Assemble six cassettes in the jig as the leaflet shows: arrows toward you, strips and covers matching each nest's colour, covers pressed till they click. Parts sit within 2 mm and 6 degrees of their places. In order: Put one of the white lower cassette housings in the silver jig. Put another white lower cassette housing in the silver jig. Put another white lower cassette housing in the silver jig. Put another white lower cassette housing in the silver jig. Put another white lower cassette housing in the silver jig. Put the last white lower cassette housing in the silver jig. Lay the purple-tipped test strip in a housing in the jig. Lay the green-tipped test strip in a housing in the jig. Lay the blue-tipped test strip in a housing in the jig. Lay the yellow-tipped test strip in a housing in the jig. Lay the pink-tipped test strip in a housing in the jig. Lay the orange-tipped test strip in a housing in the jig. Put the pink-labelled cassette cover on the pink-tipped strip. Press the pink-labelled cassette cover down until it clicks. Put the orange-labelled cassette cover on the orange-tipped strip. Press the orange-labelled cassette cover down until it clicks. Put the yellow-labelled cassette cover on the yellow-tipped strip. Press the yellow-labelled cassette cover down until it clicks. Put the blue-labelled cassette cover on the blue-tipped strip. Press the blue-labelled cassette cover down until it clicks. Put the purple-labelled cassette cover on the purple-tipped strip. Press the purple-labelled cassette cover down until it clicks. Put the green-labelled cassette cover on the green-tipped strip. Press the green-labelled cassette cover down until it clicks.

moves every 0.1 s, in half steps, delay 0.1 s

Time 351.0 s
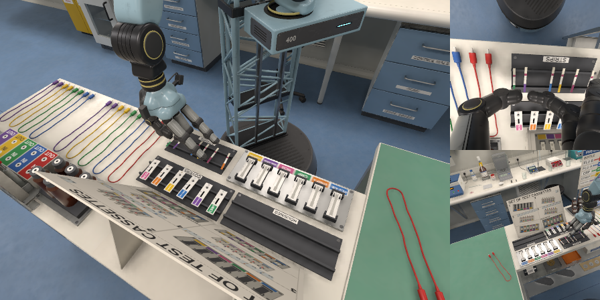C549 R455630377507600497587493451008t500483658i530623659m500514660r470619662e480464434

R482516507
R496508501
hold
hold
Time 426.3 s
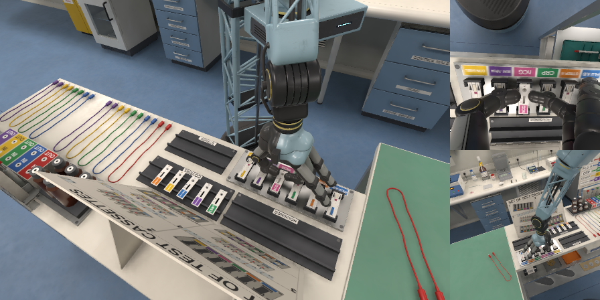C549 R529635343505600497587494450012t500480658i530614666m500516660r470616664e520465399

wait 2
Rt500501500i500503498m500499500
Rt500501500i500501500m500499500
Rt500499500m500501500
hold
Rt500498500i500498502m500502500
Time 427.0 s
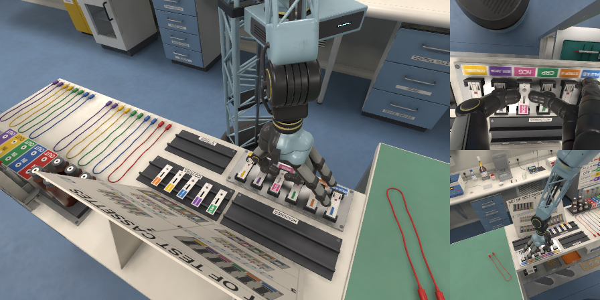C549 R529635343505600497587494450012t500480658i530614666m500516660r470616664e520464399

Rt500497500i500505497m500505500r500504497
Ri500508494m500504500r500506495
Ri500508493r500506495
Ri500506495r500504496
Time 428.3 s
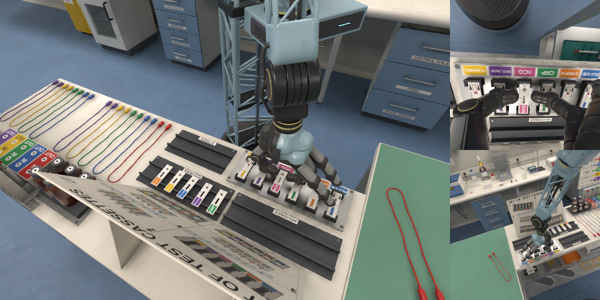C549 R529635343505600497587494450021t500477658i530624657m500521660r470624657e520464399

R509492475498500498500
R512500470
R510506471498500498500
R507512483
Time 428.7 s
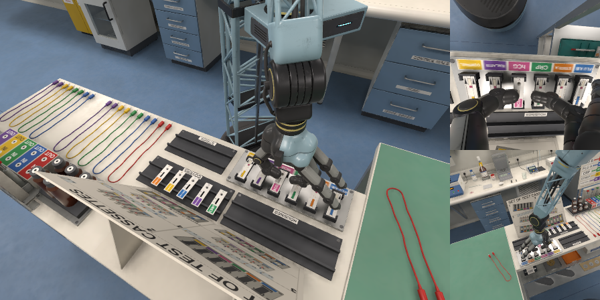C549 R531634339506600496587493450021t500477658i530624657m500521660r470624657e520465399

R503514494
R500514500
R502518498
R502522498
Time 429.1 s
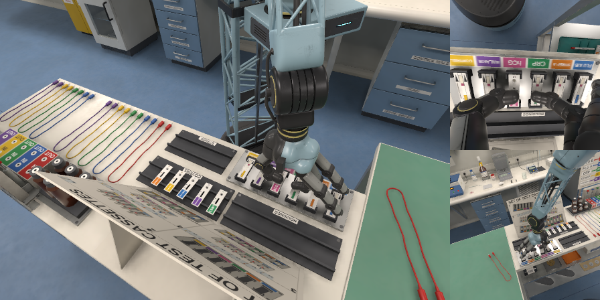C549 R531635337506600496587493450020t500478656i530624657m500521660r470624657e520466397

R504522499
Rt500498505
hold
Rt500497507
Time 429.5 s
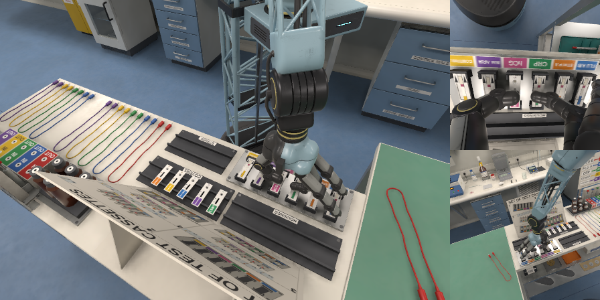C549 R531636337505600496587494450018t500479654i530624657m500521660r470624657e520467396

hold
Rt500496508
Rt500495509
hold
R504514499t500495509
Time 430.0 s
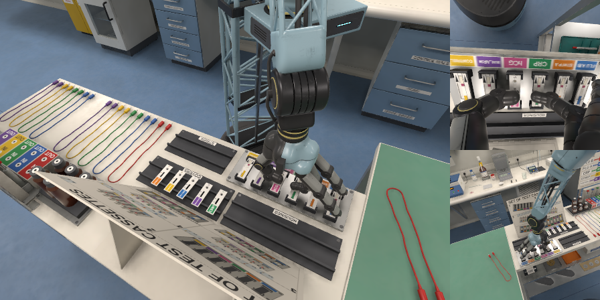C549 R531636337505600497587494450018t500479655i530624657m500521660r470624657e521467396

R504508499t500494509
R504498499
R500490500t500494507
R485480503
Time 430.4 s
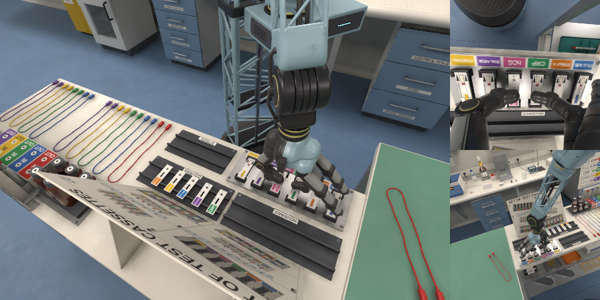C549 R532634337505600496587494450020t500477660i530624657m500521660r470624657e521466397

R464470507t500496502
R435476512t500501497
R409488517t500503494
R394500520t500504495
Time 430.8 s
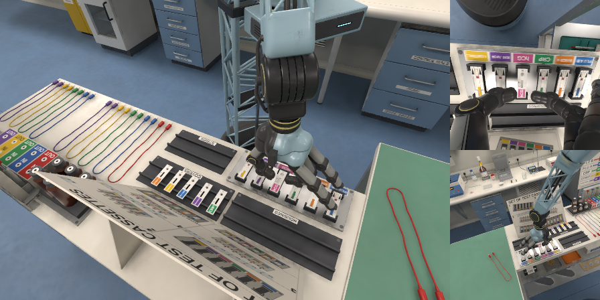C549 R525630338506600496587493451024t500473663i530624657m500521660r470624657e516463402

R392500520t500502497
R392500520
R392500520502500502500
R392500522
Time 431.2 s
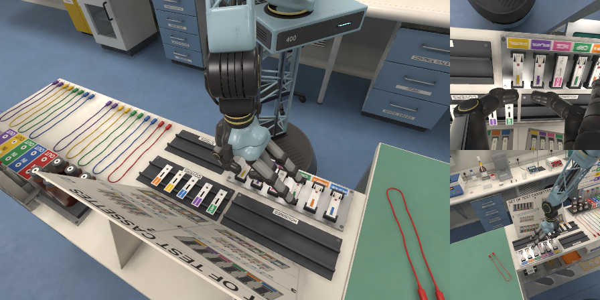C549 R503629342507600496587492451021t500477659i530624657m500521660r470624657e503464408

R394500520
R392500520
R392502520502502502500
R395500518
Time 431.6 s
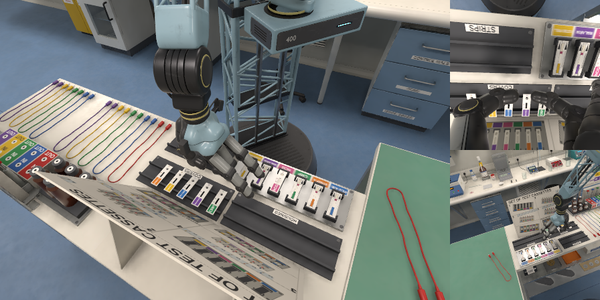C549 R481629346506600497587493451020t500477658i530624657m500521660r470624657e491467414

R397500519
R407504519
R424510516
R451514509
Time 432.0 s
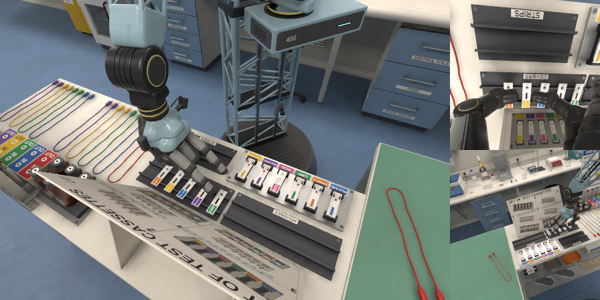C549 R460630350506600497586494450020t500477658i530624657m500521660r470624657e481470419

R475518505
R491512502
hold
hold
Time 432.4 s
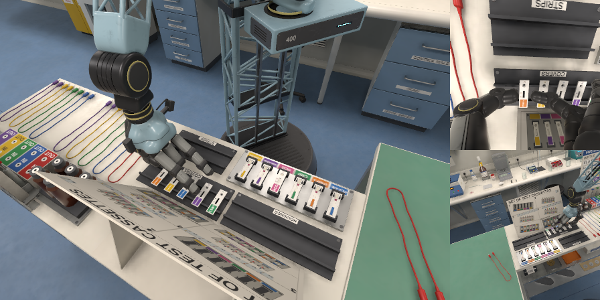C549 R453633352506600497586494450020t500477658i530624657m500521660r470624657e477473419

R500500500
hold
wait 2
R500508500
R500518500
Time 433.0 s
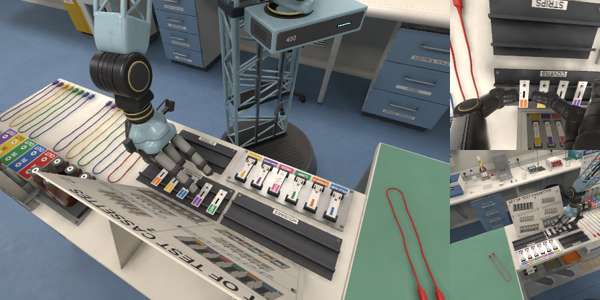C549 R453633352505600497586494450020t500477658i530624657m500521660r470624657e477473419

R502522500
R502518500
R500510500
R500506500
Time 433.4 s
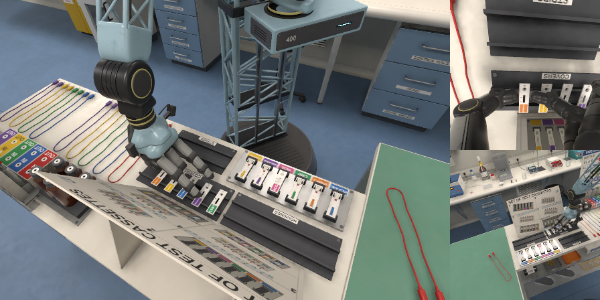C549 R453637352505600497586494450020t500477658i530624657m500521660r470624657e476475418

R500504500
R502504500
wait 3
Rt500502500m500496500
Rt500504500m500495500
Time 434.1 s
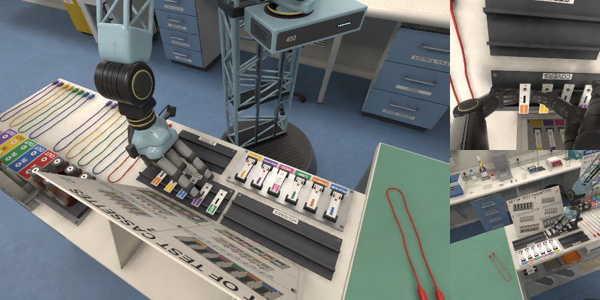C549 R453637352505600497586494450020t500477658i530624657m500521660r470624657e476476417

Rm500495500
Rt500503501m500495500
Rt500503501m500495500
Rt500499500i500499501m500498499r500499502
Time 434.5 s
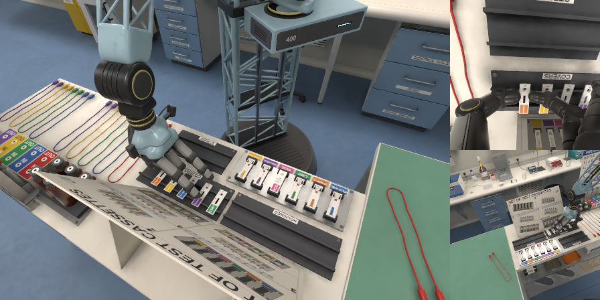C549 R453637352505600497586494450012t500480658i530624657m500516661r470624657e476476417

Ri500496504m500498498r500496504
Ri500495505r500495505
Ri500494505r500494505
Ri500498501r500497502
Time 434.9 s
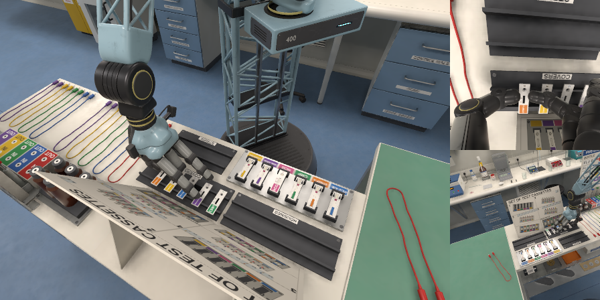C549 R453637351505600497586494450013t500480657i530621661m500516660r470621660e476476417

hold
Ri500498501r500498501
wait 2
R500500500
R500496500
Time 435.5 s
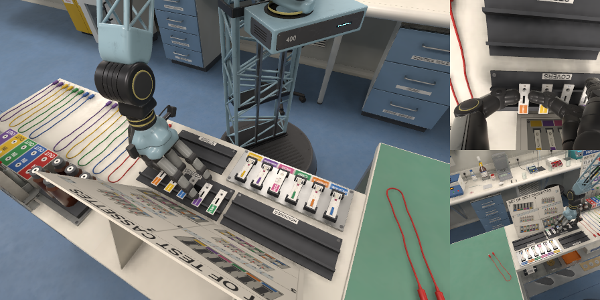C549 R453637351505600497586494450013t500479657i530616663m500515660r470616663e476476417

R500490500
R508476500t500501500i500499501r500499501
R519460498
R547458491
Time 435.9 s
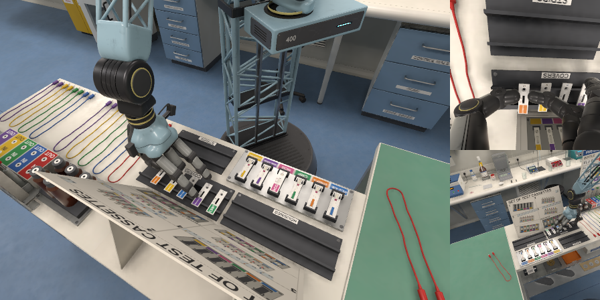C549 R453635351505600497586494450013t500479657i530616664m500515660r470616664e477474418

R581474483
R606490478
R614498477
R614500477
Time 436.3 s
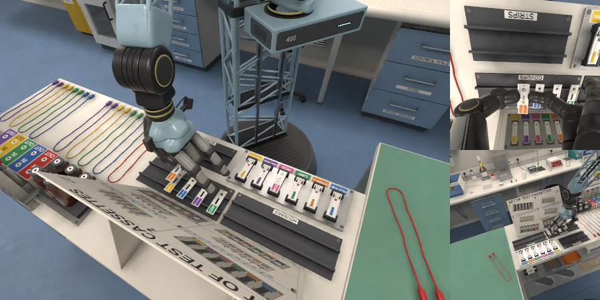C549 R468629348505600497586494450013t500479658i530615664m500515660r470615664e486468417

R615500475
R615500475
R616500478
R614500477500498498500
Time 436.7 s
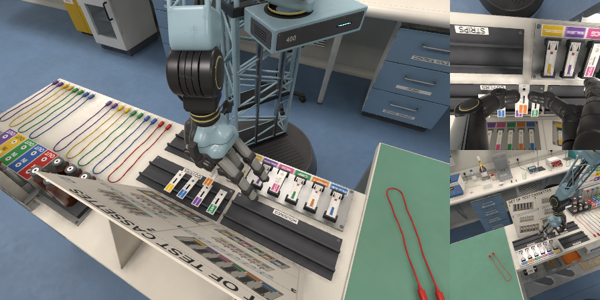C549 R491629343505600497586494450013t500479658i530615664m500515660r470615664e499465410

R614500477
R612500477
R614500477
R614500477
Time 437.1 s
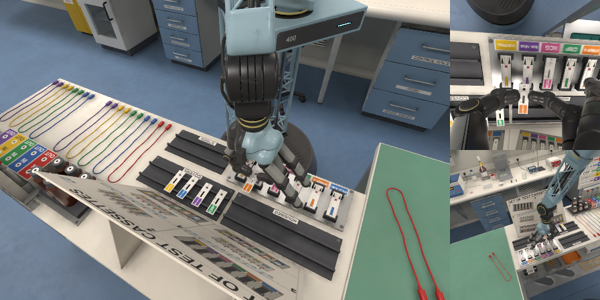C549 R515629339505600497587494450013t500479658i530615664m500515660r470615664e511464404

R614498477
R608500478
R596502480
R574506486
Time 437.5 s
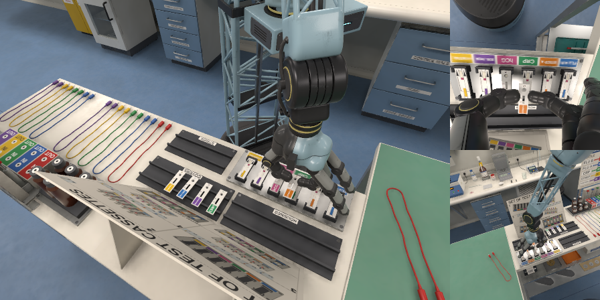C549 R538629334505600498587494450013t500479658i530615664m500515660r470615664e525464398

R547510491
R523510494
R509506498
hold
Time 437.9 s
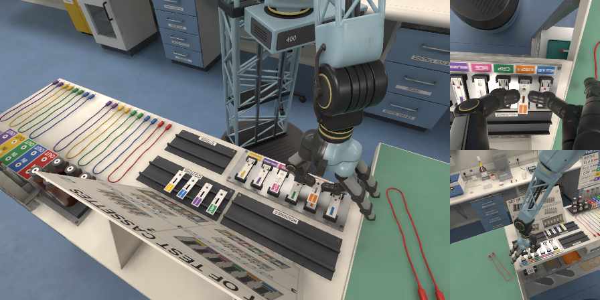C549 R549631332505600498587494451013t500479658i530615664m500515660r470615664e532465395

hold
hold
hold
R500508500
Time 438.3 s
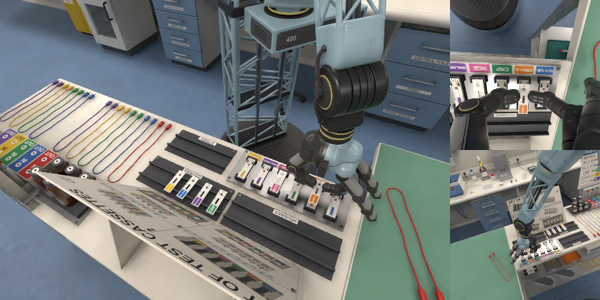C549 R549631331505600497587494451013t500479658i530615664m500515660r470615664e531465395

R500516500
R500520500
R500516500
R500510500
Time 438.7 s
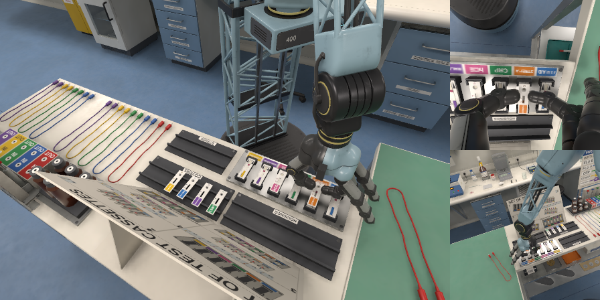C549 R549634331506600498587494451013t500479658i530615664m500515660r470615664e531467393

R500506500
hold
hold
hold
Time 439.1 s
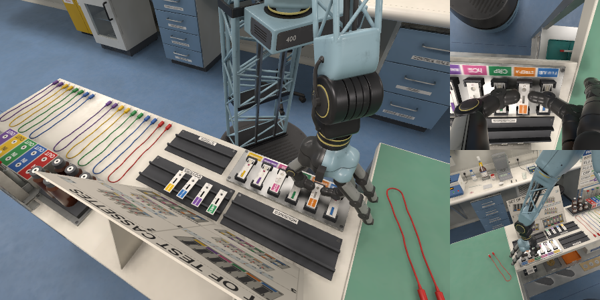C549 R549635331505600497587494451013t500479658i530615664m500515660r470615664e532468392

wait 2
Rm500499500
Rt500500499m500499500
Rt500499500m500501500
hold
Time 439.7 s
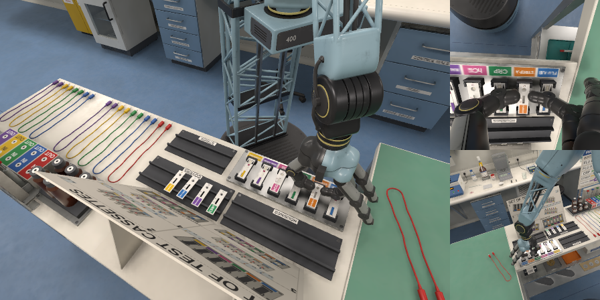C549 R549635331505600497587494451013t500479657i530615664m500515660r470615664e532468392

Rt500498501i500501500m500502500r500501500
Rt500497500i500505496m500505500r500505496
Rt500498500i500506495r500506495
Rt500499500i500505496r500505496
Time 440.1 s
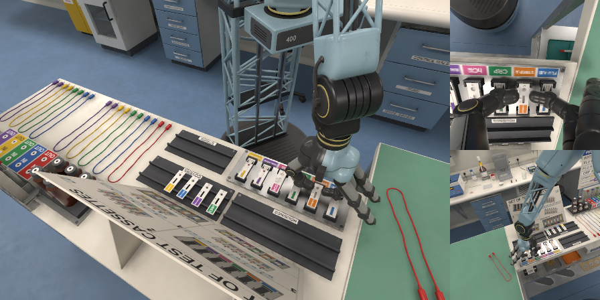C549 R549635331506600497587494451018t500477658i530618663m500518660r470618663e532468392

Ri500507494r500507494
Ri500505496r500508493
Ri500503497r500505496
hold
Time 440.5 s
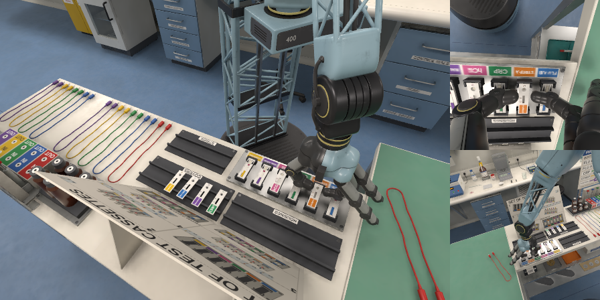C549 R549635331506600497587494451021t500476658i530623658m500520660r470624658e532468392

Ri500502498
Ri500504496
hold
R500498500
R500492500
R503488493
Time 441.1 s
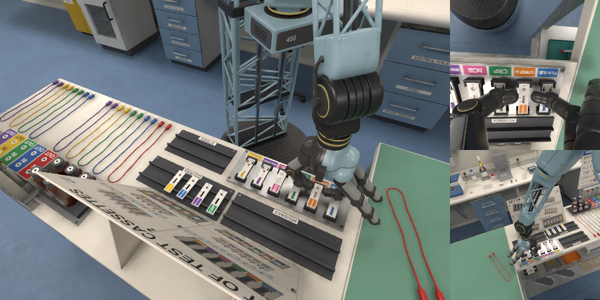C549 R549635331506600497587494451021t500476658i530622659m500520660r470625657e532468392

R508488481498500500500
R512494472498500498500
R512504472
R506510479
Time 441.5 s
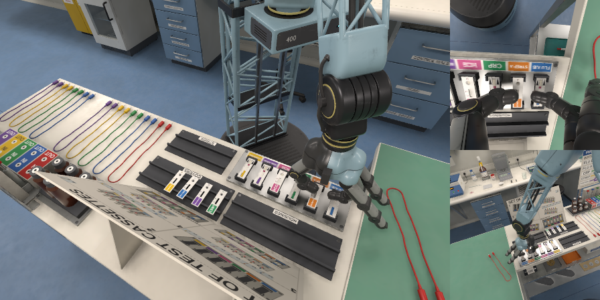C549 R551633327506600497587493451021t500476658i530622659m500520660r470625657e532468392

R504514489
R501514496498500500500
R500518500
R502520498t500500502
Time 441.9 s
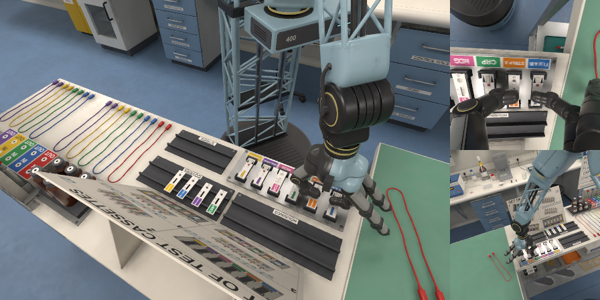C549 R551635325506600496587493451020t500477656i530622659m500520660r470625657e532470390

R502522498
R504522499t500498505
hold
R505520497t500497506
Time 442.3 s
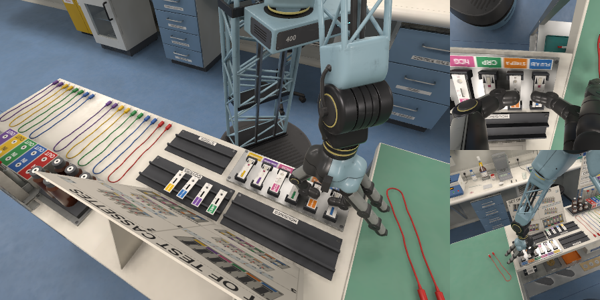C549 R551636326505600496587493450018t500479654i530622659m500520660r470625657e533470389

Rt500497507
Rt500496508
Rt500496509
Rt500495509
R505518497t500495509
R505512497t500494509
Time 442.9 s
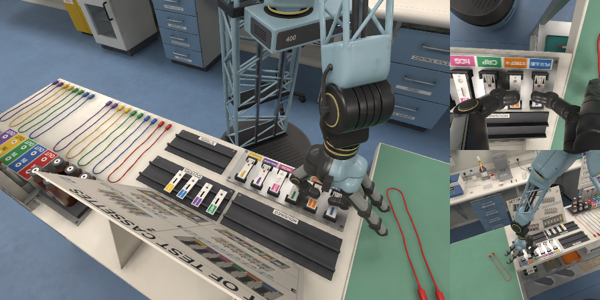C549 R551636326505600497587494450018t500479655i530622659m500520660r470625657e533470389

R505504497t500494509
R502496498t500494508
R494486501
R477474506t500495504
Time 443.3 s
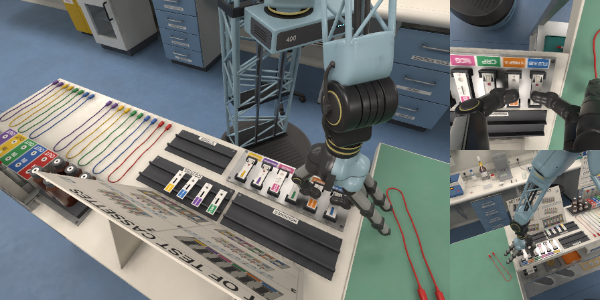C549 R552634325505600497587494451020t500477661i530622659m500520660r470625657e533469390

R449472512t500498500
R419482519t500502495
R400494523t500504494
R393500524
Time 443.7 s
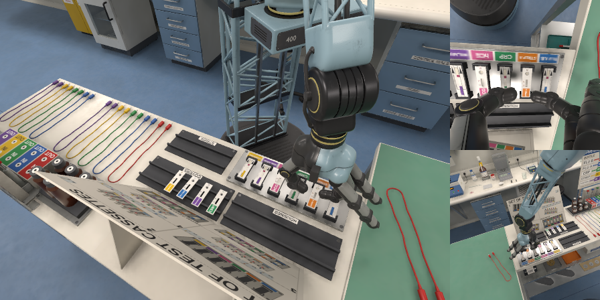C549 R542630327506600496587492451023t500474663i530622659m500521660r470625657e526466395

R393500524
R393500524502500502500
R393500526t500500499
R393500524
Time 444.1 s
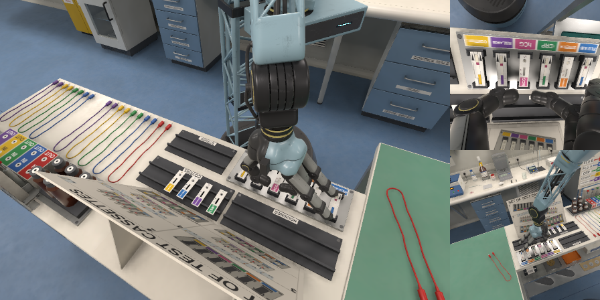C549 R520629333507600496587492451020t500477659i530622659m500520660r470625657e513466401

R393500524
R393502524
R393500524
R393500524502502502500
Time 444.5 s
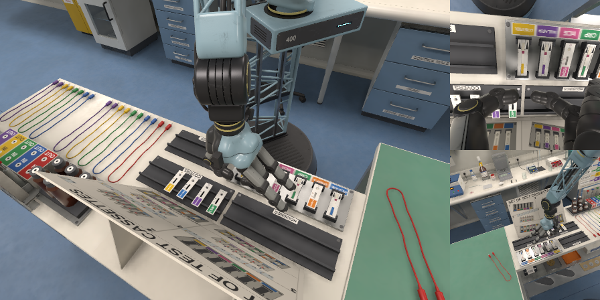C549 R498630338506600497587493451020t500477658i530622659m500520660r470625657e501466407

R393500524e445512530
R395500525e445514532
R400502523
R415506520
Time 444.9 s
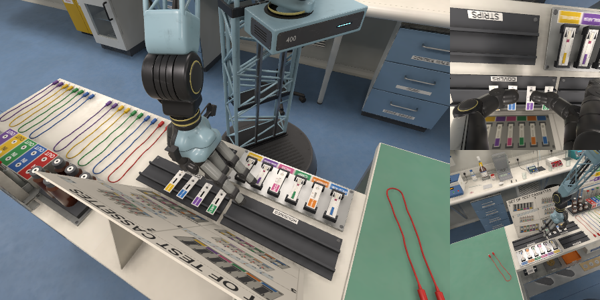C549 R476630343506600497587494450020t500477658i530622659m500520660r470625657e489469413

R438512515
R464516509
R483516505
hold
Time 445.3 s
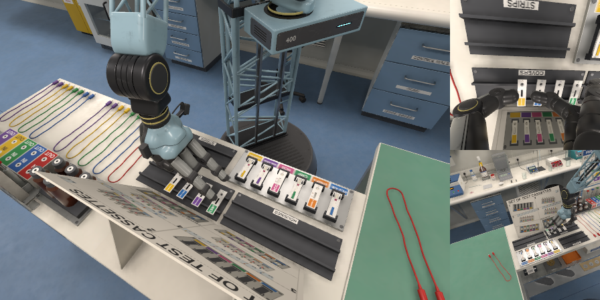C549 R462632346506600497586493450020t500477658i530622659m500520660r470625657e482472416

hold
hold
hold
hold
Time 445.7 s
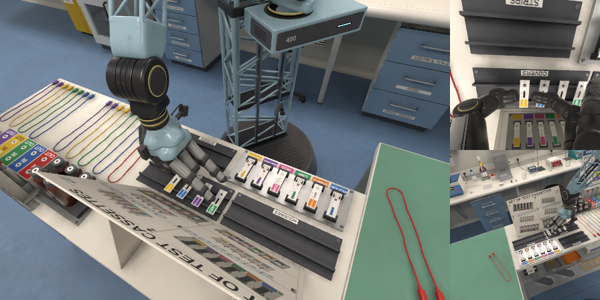C549 R462633346505600497586494450020t500477658i530622659m500520660r470625657e481473416

R500510500
R502518498
R502522498
R502516500
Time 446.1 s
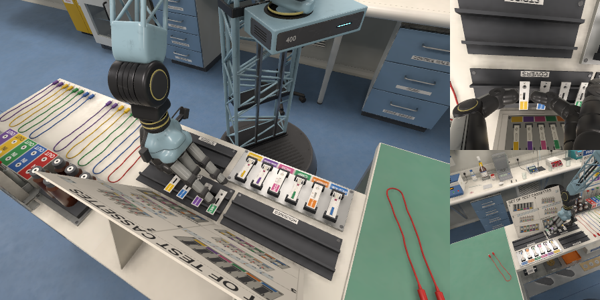C549 R462635346505600497586494450020t500477658i530622659m500520660r470625657e481474415

R500512502
R500508500
hold
hold
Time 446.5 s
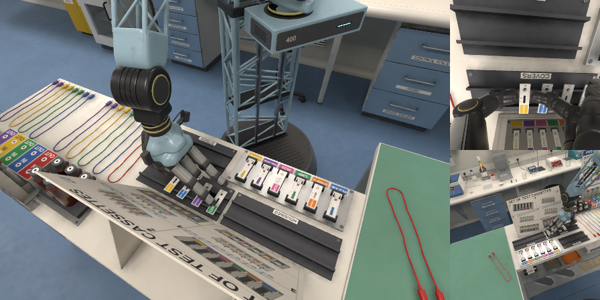C549 R462637346505600497586494450020t500477657i530622659m500520660r470625657e480475413

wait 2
Rt500499501
hold
Rt500499502
hold
Rt500501501i500503497m500498500
Rt500504501m500495500
hold
Rt500504500m500495500
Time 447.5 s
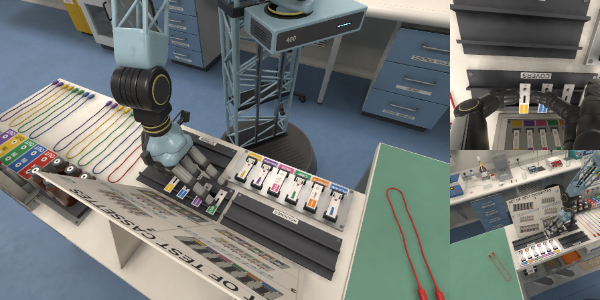C549 R462637346505600497587494450015t500479658i530621660m500518660r470625657e480475413

Rt500503500m500495500
Rt500499500i500503497m500498499r500498501
Ri500501499r500496503
Ri500500499m500498498r500494505
Rt500501500i500500499m500497499
Ri500501499r500496504
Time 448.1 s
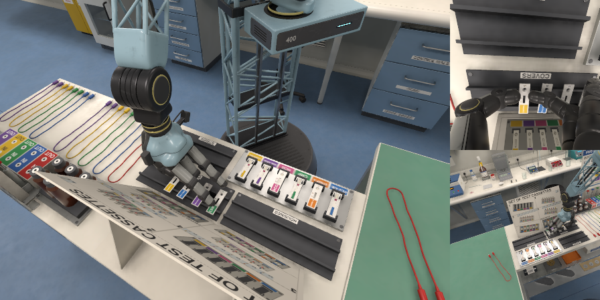C549 R462637346505600497587494450012t500480657i530619662m500516660r470621660e480475413

hold
Rr500497502
Rr500501499
Ri500503497r500501499
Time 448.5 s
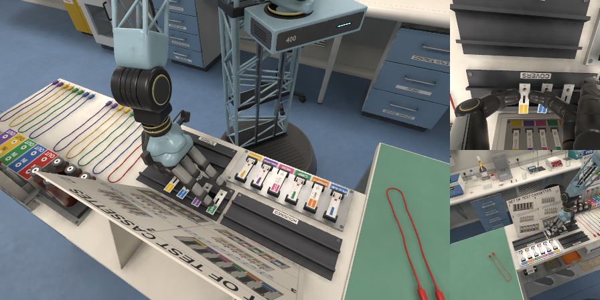C549 R462637346505600497587494450012t500480657i530616664m500516661r470617664e480475413

Rm500497498r500499501
R502498500
R502494500
R502486500r500501499
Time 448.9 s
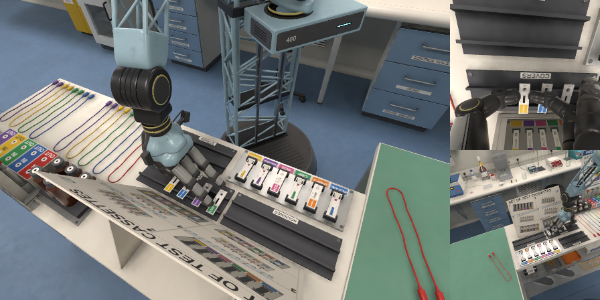C549 R462637346505600497587494450012t500480658i530614666m500516660r470617664e480475413

R512470502
R527458505
R561464512m500498499r500499501
R591482516
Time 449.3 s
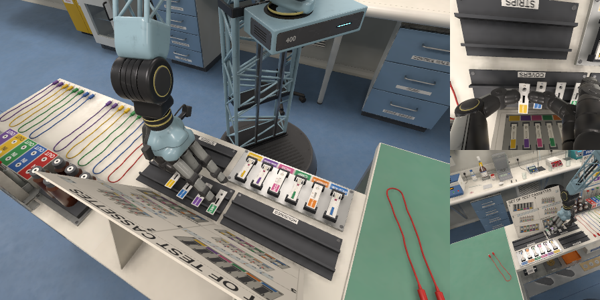C549 R465632346505600497586494450012t500480658i530614666m500515660r470617663e483471416

R609496517
R612498520r500501499
R612498520
R608500519
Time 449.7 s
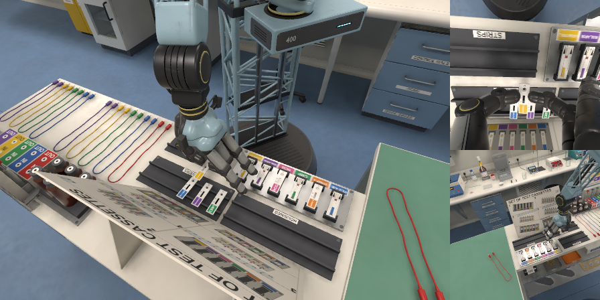C549 R485629350505600497586494450012t500480658i530614666m500515660r470616664e495464415

R599502517500498498500r500499500
R581504514
R555508509
R531512506
